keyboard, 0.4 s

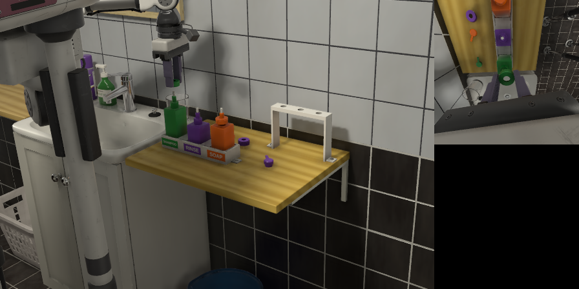R -141 449 1531, 0 100 0, -47 0 -88, 31. Base. Camera 1363, -2 39 92, 100 5 0

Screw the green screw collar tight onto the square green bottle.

> a4 f10 w9 q11 x31
